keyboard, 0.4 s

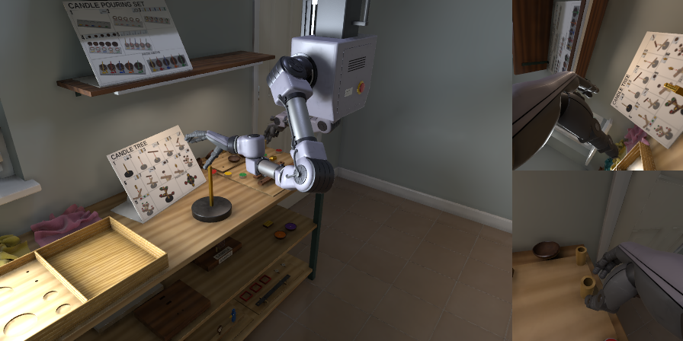R 71 792 2018, -41 91 -8, -19 0 98, 42, tips 15 18 124, 23 76 125, 5 76 125, -11 40 66, -27 38 60. L -204 542 1242, -79 61 -3, 51 62 -59, 96, tips 15 12 123, 26 -105 124, 5 -106 125, -16 -106 122, -40 -102 103. Base. Camera 851, 1 44 90, 100 -1 0

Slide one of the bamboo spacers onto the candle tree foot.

R> a11 f19 s4 x1
